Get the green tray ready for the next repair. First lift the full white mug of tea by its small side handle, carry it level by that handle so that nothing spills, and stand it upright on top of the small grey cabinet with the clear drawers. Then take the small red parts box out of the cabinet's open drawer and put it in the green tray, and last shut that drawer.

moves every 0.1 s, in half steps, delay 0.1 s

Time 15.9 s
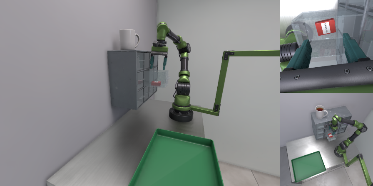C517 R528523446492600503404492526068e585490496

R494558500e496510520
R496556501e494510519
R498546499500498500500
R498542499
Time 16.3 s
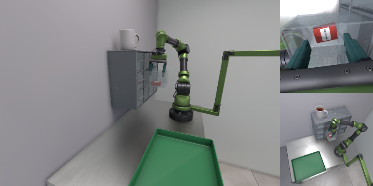C517 R527534446492600503404492526071e584491499

R498540499
R500532500
R499524502
R499522502
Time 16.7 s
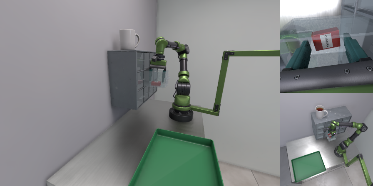C517 R527542446492600503404492525071e584492500

R500520500e496504507
R498514499e494504506
R498510499
R500506500
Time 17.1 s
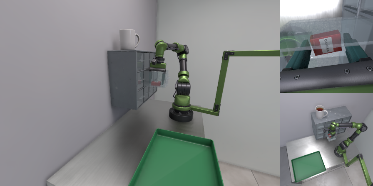C517 R527546446492600503404492525071e583493502

hold
hold
R500500500500500500494
hold
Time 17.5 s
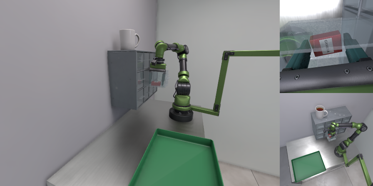C517 R527546446492600503404492525071e583493502

hold
hold
R500500500500500500494
hold
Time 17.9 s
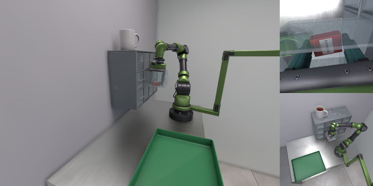C517 R527546446492600503404492525060e583493502

R500500500500500500494
hold
hold
R500500500500500500494
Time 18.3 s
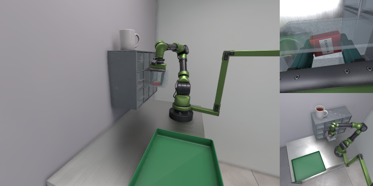C517 R527546446492600503404492525058e583493502

R500500500500500500494
hold
hold
R500488500
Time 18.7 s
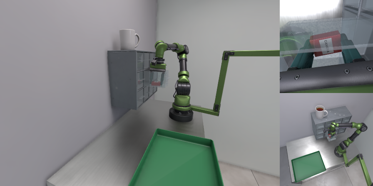C517 R527546446492600503404492525057e583493502

R500474500
R502452501
R503432499e504494489
R505412497e499490483
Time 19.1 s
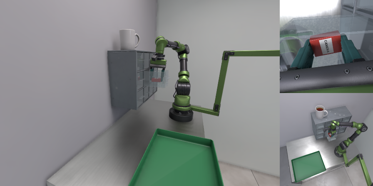C517 R527538446492600503404492526057e584492500

R506406496e500484475
R506424487500498500500e499482470
R507448473500496500500e493484470
R509474444500494500500e483482467
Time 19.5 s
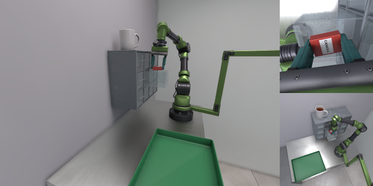C517 R528520444492600503403492525057e584489496

R512494418500490500500e476478457
R514502404500490500500e475476448
R516504398500490500500e475478441
R515516395500490500500
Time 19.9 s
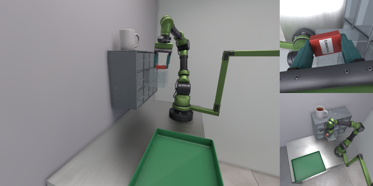C517 R531519423492600503402492517057e578483482

R514532397497490501500
R513550406497490501500
R512566416498492499500
R510580430498492499500
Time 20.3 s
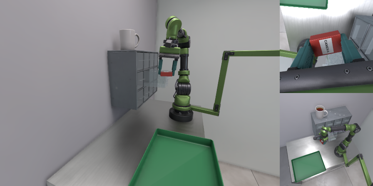C517 R534529402492600503401492510057e575480469

R508588444497490501500
R506596454499490502500
R507602460500490500500
R505604464498488499500
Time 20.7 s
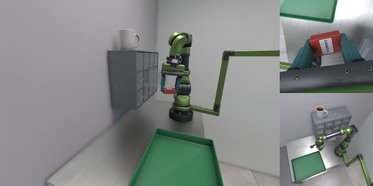C517 R536547392491600502400491503057e574480461

R505602466498488499500
R505602464498490499500
R505604464497490501500
R505604464497488501500
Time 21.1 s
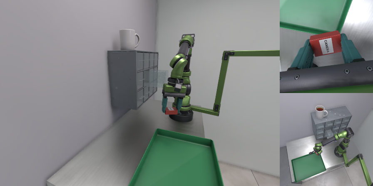C517 R537570384492600501400492495057e573480449

R505602464500488500500
R505598466500490500500
R503592470498490499500
R501580477498492499500
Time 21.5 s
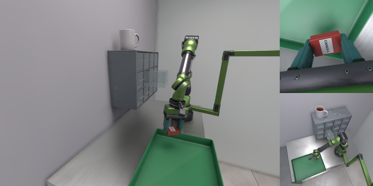C517 R538592376491600501401492486057e571485431

R500566487500494500500
R502552494
R501542498
R500528500
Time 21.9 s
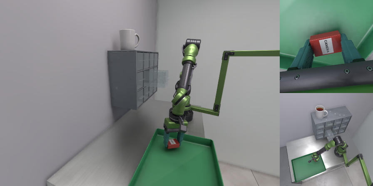C517 R539606373492600500402492483057e569490420

R500516500
hold
R500502500
hold
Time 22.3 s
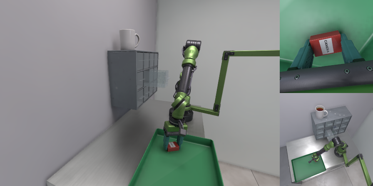C517 R539609373492600500402492483057e568492417

hold
R500500500500500500513
hold
hold
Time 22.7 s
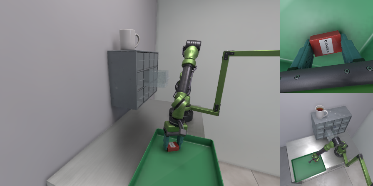C517 R539609373492600500402492483057e568492417

hold
hold
hold
hold
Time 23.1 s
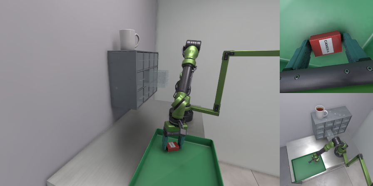C517 R539609373492600500402492483070e568492417

hold
R500488500
R499474502
R499450502
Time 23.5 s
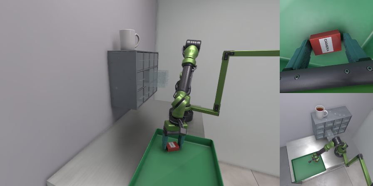C517 R539607373492600500402492483070e568492417

R501430504500500500460
R507424519500498500460
R511428537500500500460
R514428555
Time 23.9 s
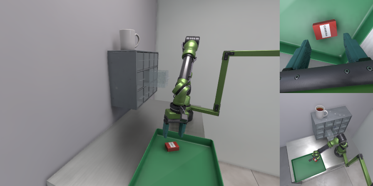C517 R540592376491600500402491482070e571486428

R517424566
R519420571502500501460
R519418571502500501460
R519420571502500501473
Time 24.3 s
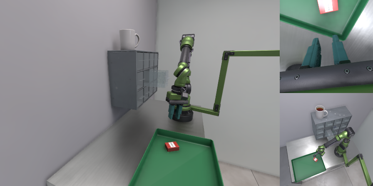C517 R543575391491600499402491483020e573480451

R519420573
R517420573504500508500
R515422570508500515500e507522595
R512426567511500525500
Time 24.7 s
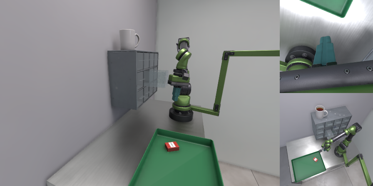C517 R547557407487599500402487483000e576482476

R509428564512500533500
R505428563513502538500
R505428563513502538500
R508428561513502538500
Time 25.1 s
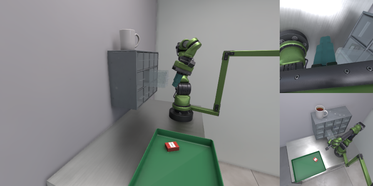C517 R549541421463592508408465481000e579487492

R508428559514500536500
R506436554514500536500e526520529
R504450547512502535500
R498482533509502526500
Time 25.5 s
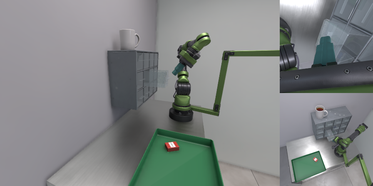C517 R550527433439578516421443478000e585493501

R494512519506500514500
R493522510
R494520504502500501500
R497512501
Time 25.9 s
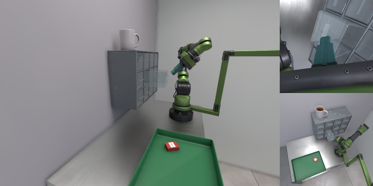C517 R549528438432571518427436476000e587495504

hold
hold
R493502502
R486504506
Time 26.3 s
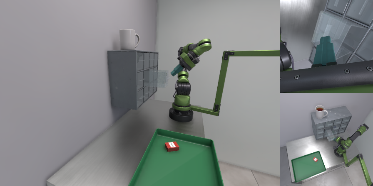C517 R549529438432571519427436476000e587495504

R475504511
R464502514
R450502520e495512517
R437502526e494514519
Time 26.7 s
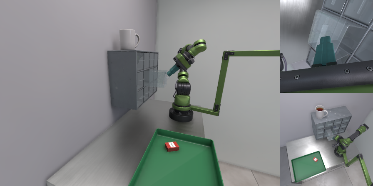C517 R542530440432571519427436476000e587497506

R432500529e498516518
R429498530e501512515
R429498530e501510511
R434500529e498506508
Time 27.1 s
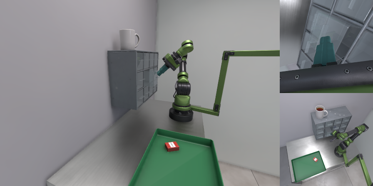C517 R527530447432571519427437476000e586500510

R446500523
R462498515
R472498510
R479500508
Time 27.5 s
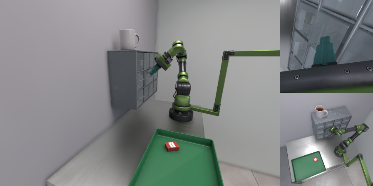C517 R516530451432571519427437476000e586501511

R487500506
R492498504
hold
hold
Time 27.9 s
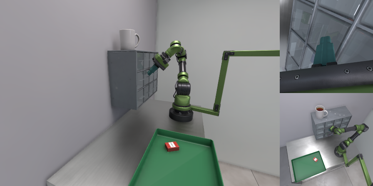C517 R514530452433571518426437476000e586501511

hold
R505496497
R517492493501500503540
R539486483501500503540
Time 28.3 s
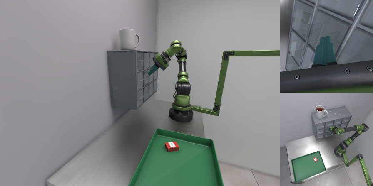C517 R515530452432571519427436476000e586501511

R560482475500500500540e504496493
R568478471500500500540e505492491
R566480471500500500540e506490487
R550486480500502500540
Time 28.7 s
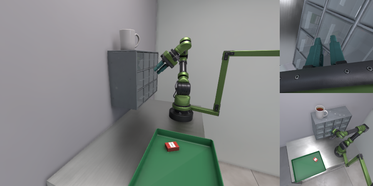C517 R528526446431570519427436475026e587500510

R529492488501500498540
R513496494499500497540
R505500497498500499532
R500500500500500500500
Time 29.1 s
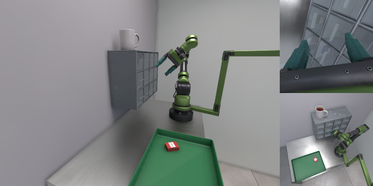C517 R533524444432571519427436476084e588499508

hold
hold
hold
hold
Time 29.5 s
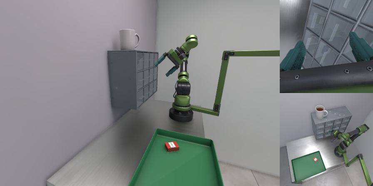C517 R533524444432571519427436476094e588499508

hold
hold
hold
hold
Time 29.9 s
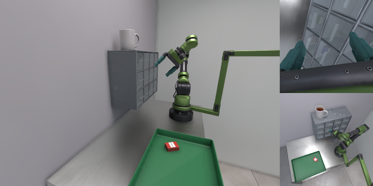C517 R533524444432571519427436476094e588499508

hold
hold
hold
hold
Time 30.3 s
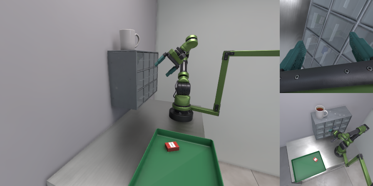C517 R533524444432571519427436476094e588499508

hold
hold
hold
hold
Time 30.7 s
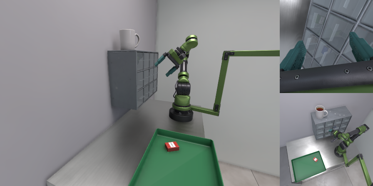C517 R533524444432571519427436476094e588499508

done
